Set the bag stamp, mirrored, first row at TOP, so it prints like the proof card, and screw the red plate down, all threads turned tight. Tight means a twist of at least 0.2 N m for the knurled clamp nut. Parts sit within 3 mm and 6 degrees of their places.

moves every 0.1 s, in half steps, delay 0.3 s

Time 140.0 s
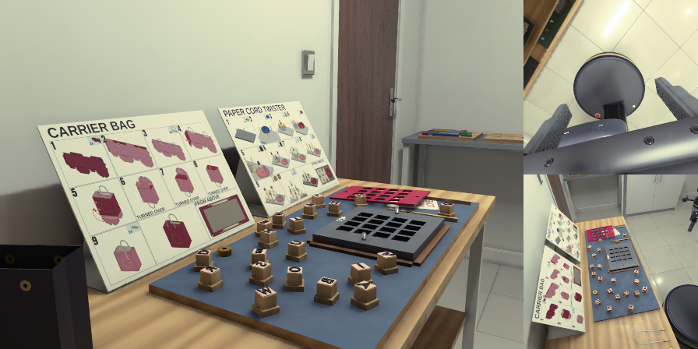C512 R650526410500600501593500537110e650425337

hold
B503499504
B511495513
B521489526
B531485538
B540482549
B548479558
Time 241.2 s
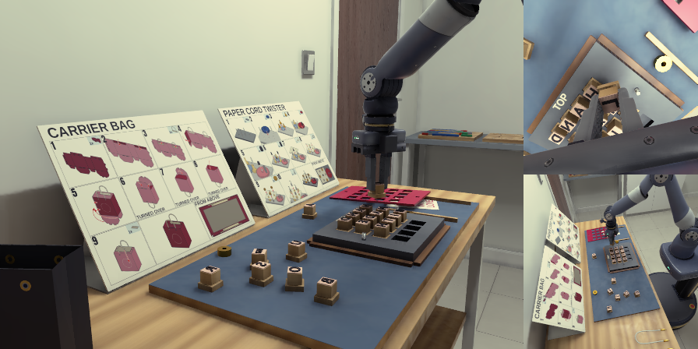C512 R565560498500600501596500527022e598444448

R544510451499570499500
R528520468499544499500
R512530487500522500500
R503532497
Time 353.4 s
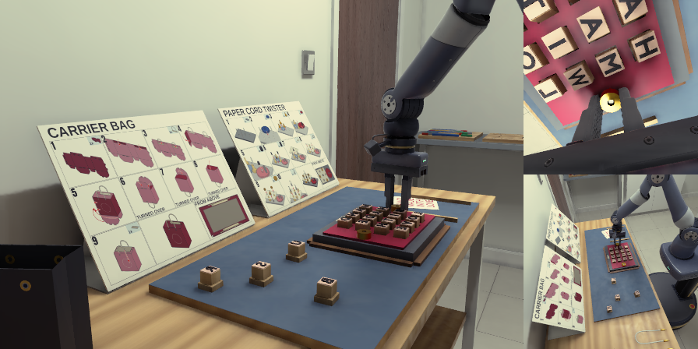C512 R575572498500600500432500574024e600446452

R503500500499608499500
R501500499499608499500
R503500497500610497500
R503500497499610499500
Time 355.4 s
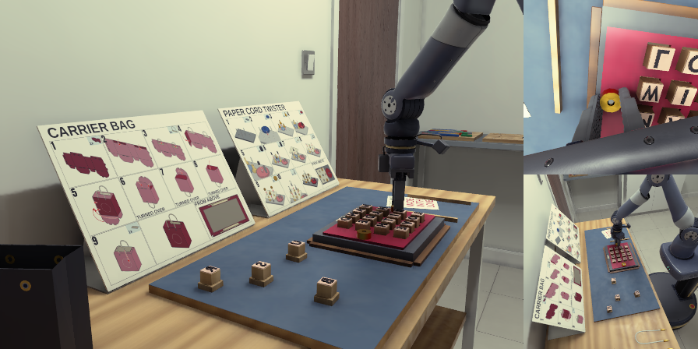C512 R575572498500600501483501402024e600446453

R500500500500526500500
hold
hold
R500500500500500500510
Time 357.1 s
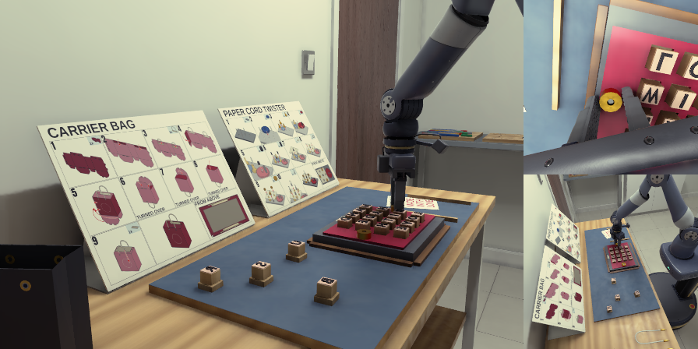C512 R575572498500600500501500400031e600446453

R501500499501386501500
R503500500500388500500
R500498500500386500500
R500498500499386501500
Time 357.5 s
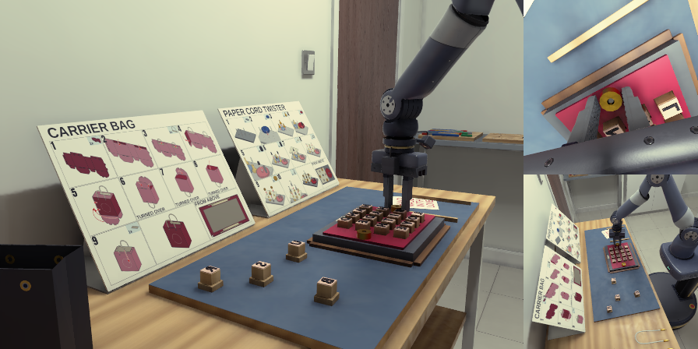C512 R575572498500600500576500435031e600446453

R501500499499388501500
R501500499500388500500
R501500499500388500500
R501498499500388500500
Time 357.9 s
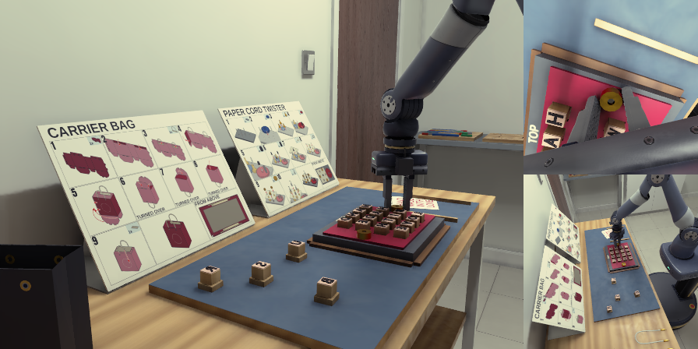C512 R575572498500600500599500514031e600446453

R501498499499392501500
R500498500499408501500
R500500500500428500500
R501500499500458500500
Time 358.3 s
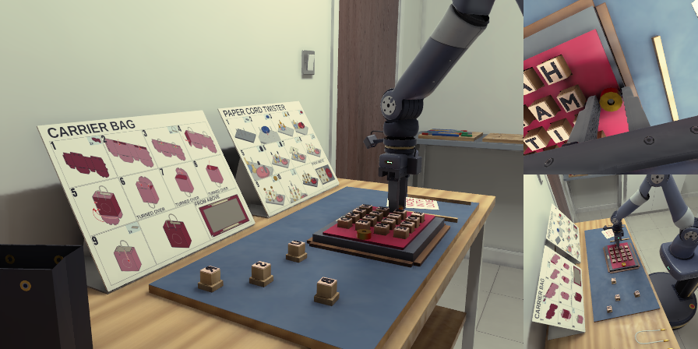C512 R575572498500600500562500578031e600446453

hold
hold
hold
R500498500501500501469
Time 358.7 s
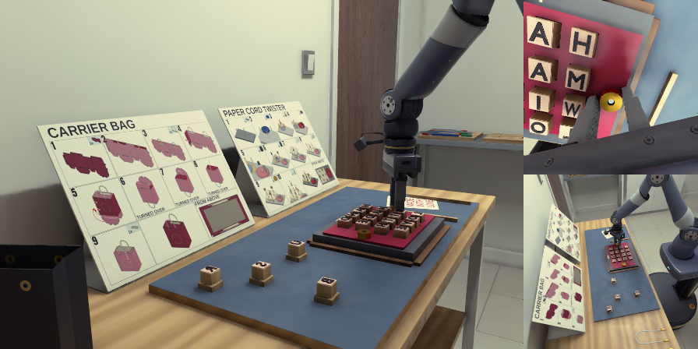C512 R575572498500600500503500600031e600446453

hold
hold
R501500499
hold
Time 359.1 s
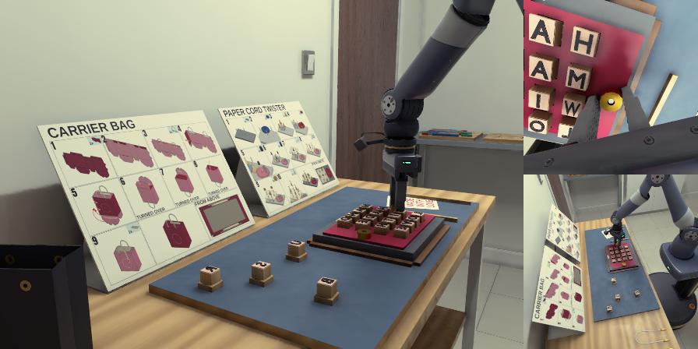C512 R575572498500600500502500600027e600446453

hold
R501500499500516500500
R501500499499544499500
R501500499499572499500
R501500499499594499500
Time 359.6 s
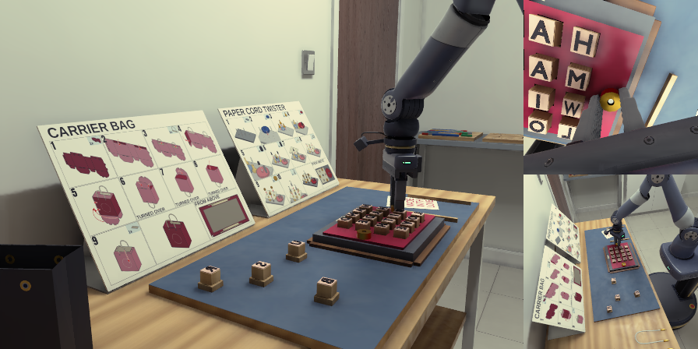C512 R575572498499600500504500600024e600446453

R501500499499608499500
R501500499500614497500
R501500499500616497500
R501500499500614500500
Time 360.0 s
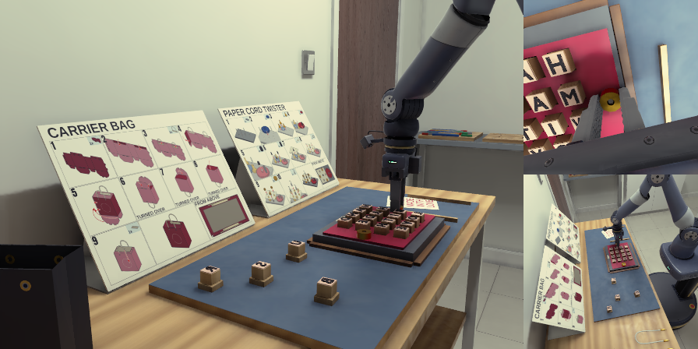C512 R575572498500600500559500581024e600446453

R501500499501614499500
R501500499501614499500
R501500499501614499500
R501500499499614499500
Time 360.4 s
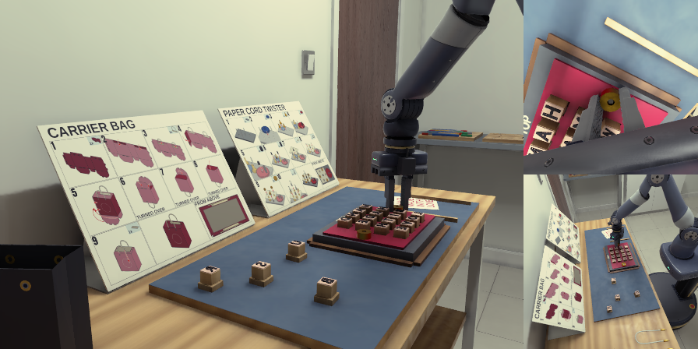C512 R575572498500600500598500518024e600446453

R501500499499602499500
R501500499500586497500
R501500499500570497500
R501500499499556499500
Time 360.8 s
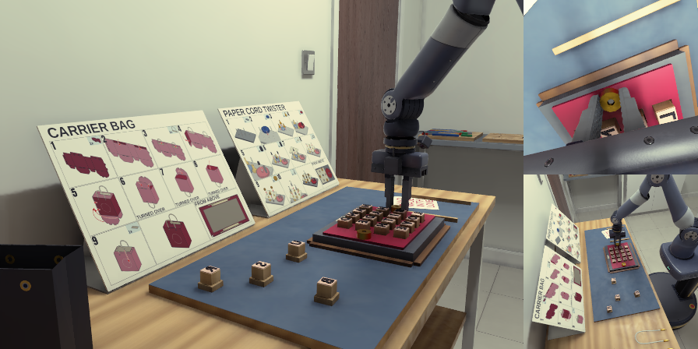C512 R575572498500600500578500437024e600446453

R501500499500552500500
R501500499500550500500
R501500499500540500500
hold
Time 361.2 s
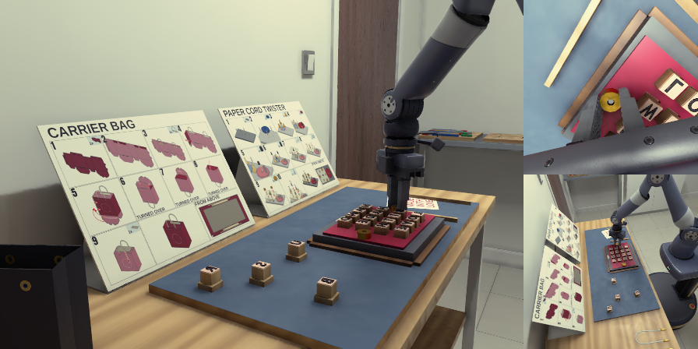C512 R575572498500600500529500404024e600446453

hold
R501500499499504499500
hold
hold
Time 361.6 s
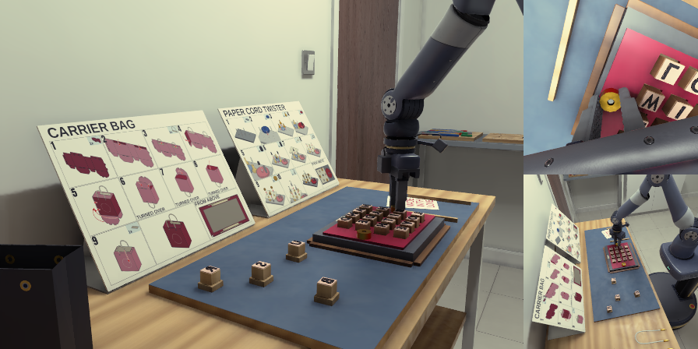C512 R575572498500600500508500400024e600446453

R501500499500504500510
R501500499500502500507
hold
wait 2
R500500500500502500500
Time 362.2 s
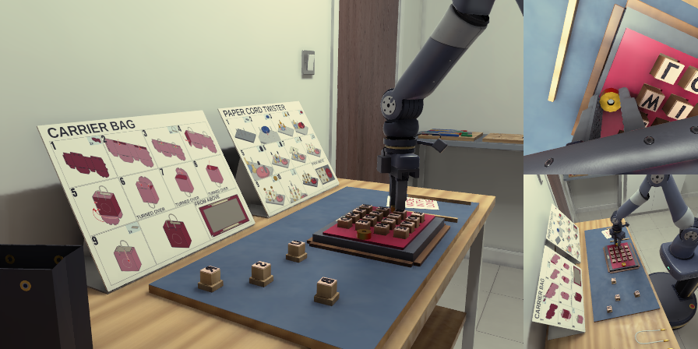C512 R575572498500600500507500400024e600446453

R500490500
R500476500
R504456499
R510432498
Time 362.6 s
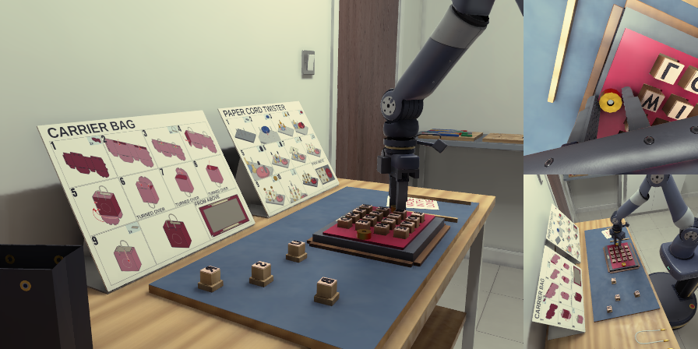C512 R575572498500600500506500400031e600446453

R523414502
R538402504
R551402502
R558408503
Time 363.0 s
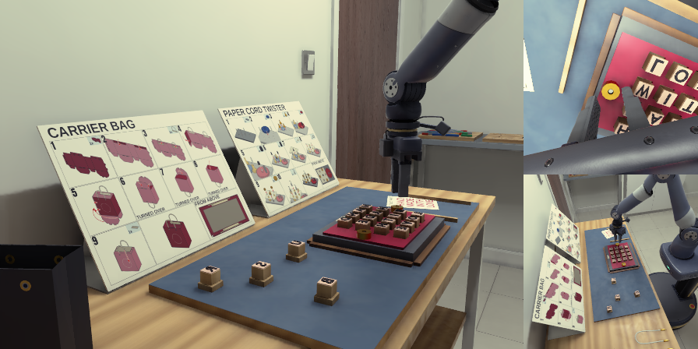C512 R576563498500600500506500400031e603442448

R550426503
R534448502
R520470502
hold
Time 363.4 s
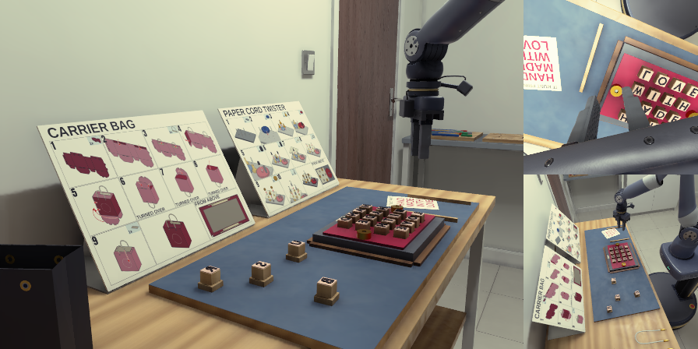C512 R587540499500600500506500400031e613433436

R501498499
hold
R500500500
hold
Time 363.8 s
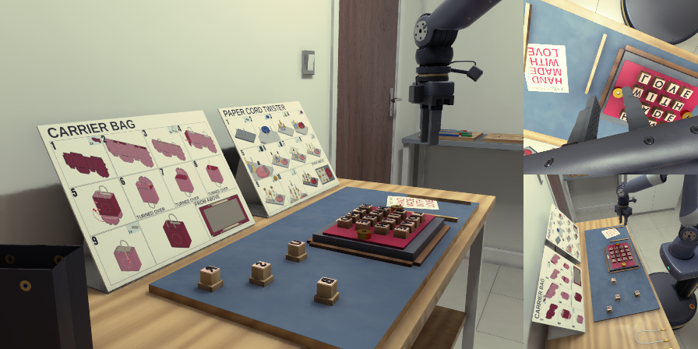C512 R591535499500600500506500400031e616431432

hold
R500500500
hold
R501500501
hold
R500500500
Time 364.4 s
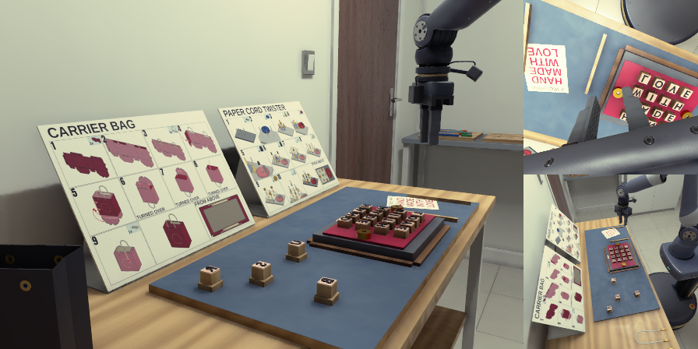C512 R591535499500600500506500400031e616431432

hold
hold
hold
hold
